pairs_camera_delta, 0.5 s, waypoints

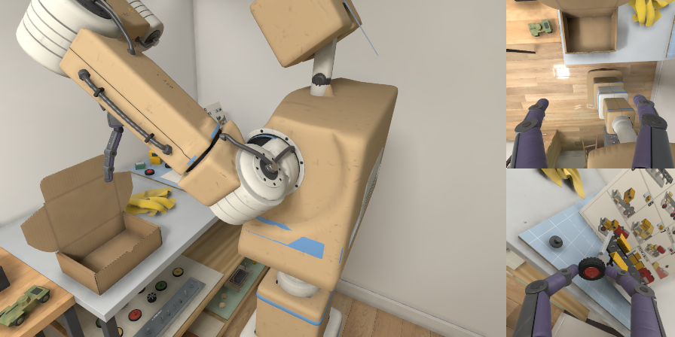R -64 32 1256, -69 27 68, 1 -93 38, 37, tips 0 -25 146, 0 28 146. L -266 -14 688, -3 89 46, 48 -39 78, 126, tips 0 75 146, 0 -74 147. Base. Camera 690, 3 -89 -46

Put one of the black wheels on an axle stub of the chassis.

R: position x=+18 y=-4 z=+33 rotation rx=-15.8 ry=-0.4 rz=+26.0 grip=-15 thumb thumb_x=+0 thumb_y=+16 thumb_z=-5 index index_x=+0 index_y=-24 index_z=-8 | L: position x=+0 y=+0 z=+0 | base forward=+0 left=+0 turn_left=+0.0
